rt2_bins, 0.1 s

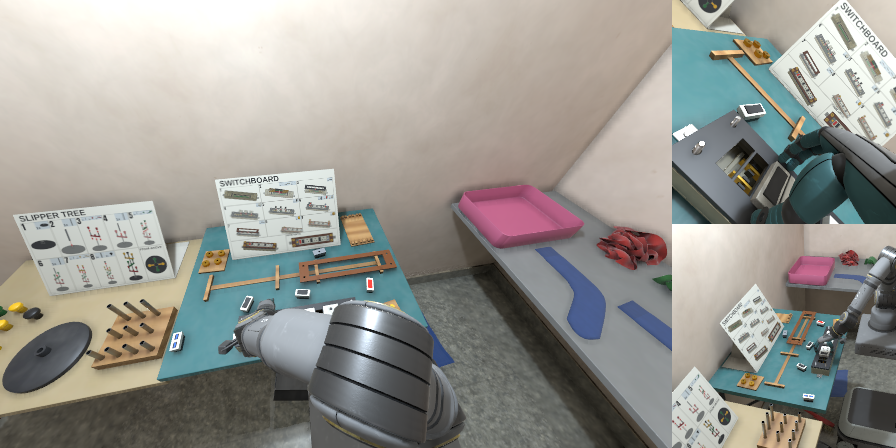R 309 283 61, -1 2 -100, 100 0 -1, 55, tips 12 6 104, 18 72 105, 3 73 106. Base. Head -10 44. Camera 20 145 694, 71 -13 -69, -17 -98 0

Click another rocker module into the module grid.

0 131 130 135 126 128 126 78 128 127 128 128 130 128 128 129 127 128 128 128 128 128
